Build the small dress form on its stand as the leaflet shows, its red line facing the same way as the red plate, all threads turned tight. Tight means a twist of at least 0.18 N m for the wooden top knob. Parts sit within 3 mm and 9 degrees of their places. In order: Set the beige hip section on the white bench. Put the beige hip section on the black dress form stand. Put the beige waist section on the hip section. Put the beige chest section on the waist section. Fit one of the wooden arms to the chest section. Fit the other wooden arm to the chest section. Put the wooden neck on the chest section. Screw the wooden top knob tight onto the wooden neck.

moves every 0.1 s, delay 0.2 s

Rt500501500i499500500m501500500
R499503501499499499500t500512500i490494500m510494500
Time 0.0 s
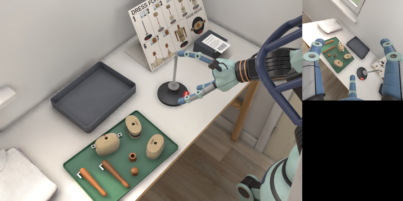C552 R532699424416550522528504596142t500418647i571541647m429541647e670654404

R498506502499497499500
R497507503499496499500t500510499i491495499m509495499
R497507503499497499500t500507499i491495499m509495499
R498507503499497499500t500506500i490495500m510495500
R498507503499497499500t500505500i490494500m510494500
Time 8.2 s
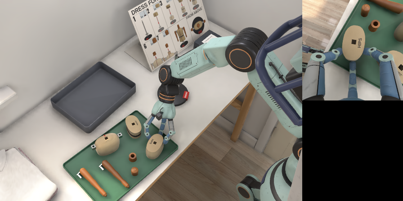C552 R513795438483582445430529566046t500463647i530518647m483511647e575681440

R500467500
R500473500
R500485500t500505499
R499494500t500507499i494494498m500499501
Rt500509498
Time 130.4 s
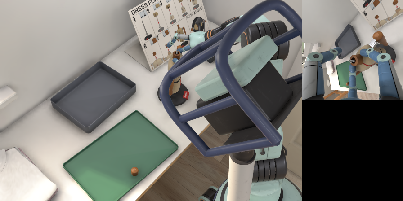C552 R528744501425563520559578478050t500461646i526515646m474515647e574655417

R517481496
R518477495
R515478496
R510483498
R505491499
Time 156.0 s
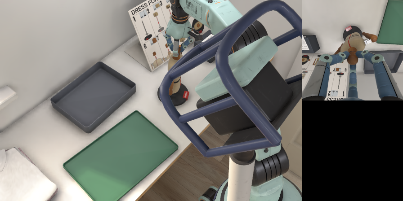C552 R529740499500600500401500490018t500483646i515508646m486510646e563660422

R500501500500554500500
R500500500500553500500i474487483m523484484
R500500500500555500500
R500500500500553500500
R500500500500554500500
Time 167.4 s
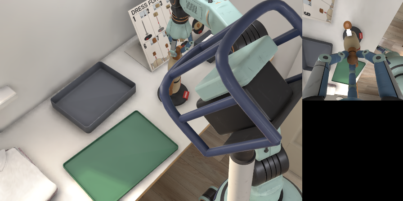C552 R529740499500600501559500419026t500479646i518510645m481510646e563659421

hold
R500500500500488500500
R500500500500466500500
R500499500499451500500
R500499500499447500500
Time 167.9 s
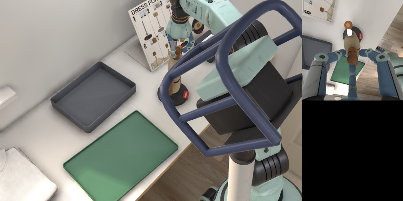C552 R529740499500600501577500436039t500472647i524513646m476513646e563659421

R500500500500447500500
R500500500500447500500
R500500500500447500500
R500500500500447500500
R500500500500447500500
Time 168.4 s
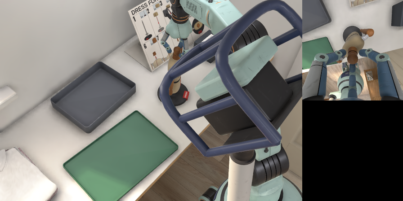C552 R529740499500600500597500523039t500473647i524513646m476513646e563660421

R500500500500446500500
R500500500500446500500
R500500500500447500500
R500500500500447500500
R500500500500446499500
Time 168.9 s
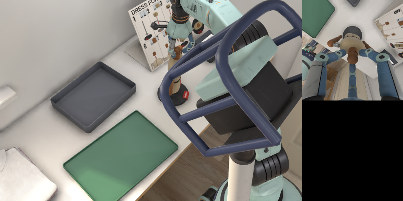C552 R529740499499600500521500598039t500473647i524513646m476513646e563659421

R500500500500445499500
R500500500499446500500
R500500500499448500500
R500500500500447500500
R500500500500446500500
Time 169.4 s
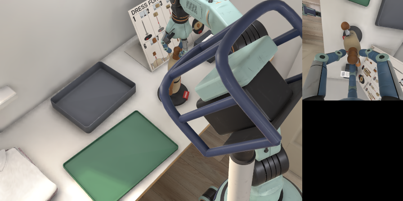C552 R529740499500600500427500569039t500473647i524513646m476513646e563660422

R500500500500447500500
R500500500500446499500
R500500500500446499500
R500500500500446500500
R500500500500447500500
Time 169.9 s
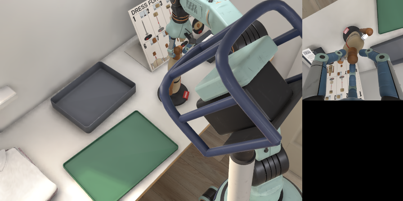C552 R529740499500600500404500472039t500473647i524513646m476513646e563660422

R500500500500446500500
R500500500500446500500
R500500500500447500500
R500500500500446500500
R500500500500458500500
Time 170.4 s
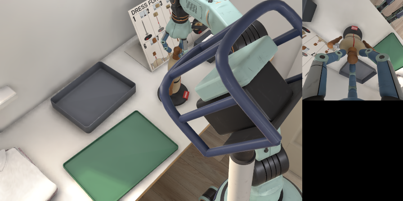C552 R529740499500600500463500407039t500473647i524513646m476513646e563660422

R500500500500481500500
hold
hold
hold
hold
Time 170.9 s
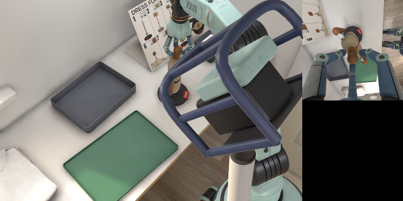C552 R529740499500600500511500401039t500473647i524513646m476513646e563660422

hold
R500501500
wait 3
Rt500512499i490494500m509495500
hold
Rt500506500i491495500m510495501
Rt500499500m504498500
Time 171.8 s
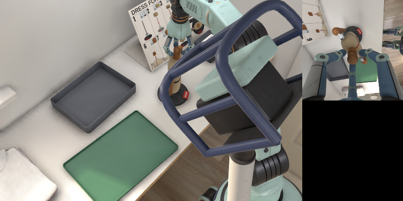C552 R529740499500600500511500401029t500479647i520511647m479511646e563660422

Rt500505498i494497497m505498498
Rt500514494i484491491m514492491
Rt500521489i476486483m523487484
Rt500522488i474485481m525486482
R500499499500512500500m524486484
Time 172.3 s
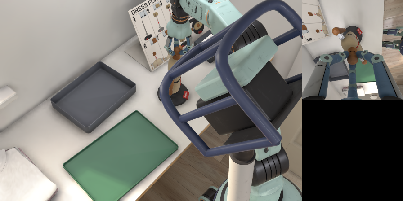C552 R529740499500600500511500401019t500483646i515509646m485508646e563660422

R501499499500534500500t500520489i475485482
R501499500500549500500m523487484
R500500500500554500500
R500500499500554500500
R500500499500554500500
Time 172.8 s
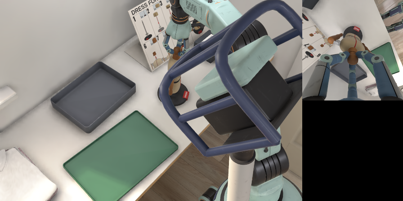C552 R529740499500600500449500414018t500483646i515509646m485508646e563660422

R501500500500553500500
R501500500500554500500
R500500499500554501500
R500500499500554501500i476484483m524488484
R500500500500554500500
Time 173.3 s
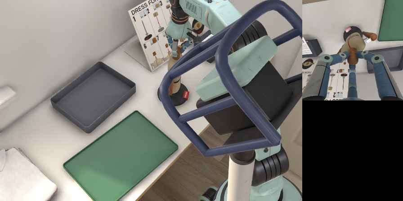C552 R529740499500600500400500499018t500483646i515509646m484508646e563660422

R500500500500554500500
R500500499500553500500
R500500499500554500500
R500500500500554500500
R500500500501554501500
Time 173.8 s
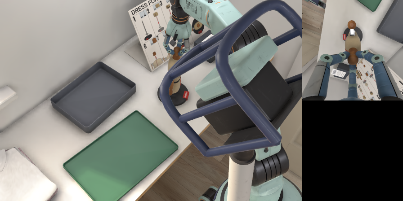C552 R530740499500600499448501586018t500483646i515509646m485509646e563660422

R500500500501553500500
R500500500500554500500
R500500500500554500500
R500500500501553500500
R500500500501553500500
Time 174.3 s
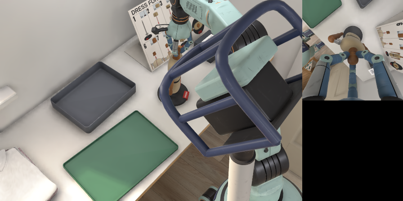C552 R529741499500600500555500583018t500483646i515508646m485509646e563660422

R500500500500554500500
R500500500500554500500
R500500500500554500500
R500500500500554500500
R501500500500553500500
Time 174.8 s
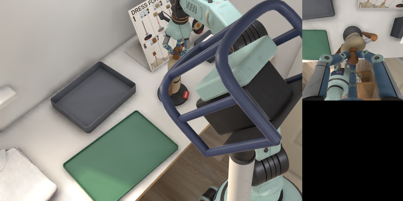C552 R529741499500600500600500506018t500483646i515508646m485509645e563660422

R501500500500554500500
R501499500500554500500
R501499500500541499500
R501500500500519499500t500519490i475484482m523487484
hold
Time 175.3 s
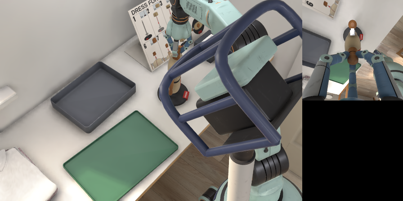C552 R529741499500600500563500422018t500483646i515508646m485508645e563660422

hold
Rt500515493i481487488m518490489
Rt500505498i493495497m507496497
Rt500499500i501500500m499501500
Rt500497500i503502500m498502500
R500500500t500496500i504502500m496503500
Rt500492500i508505500m493505500
Ri506504500
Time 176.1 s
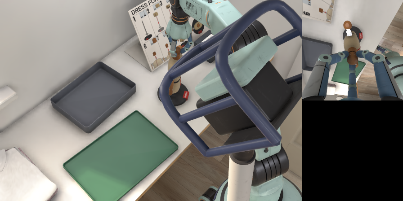C552 R529741499500600500559500419025t500479646i518510646m482510646e563660422

hold
R500500500500496500500t500499500
R500500500500478500500
R500499500500458500500
R500499500500449500500
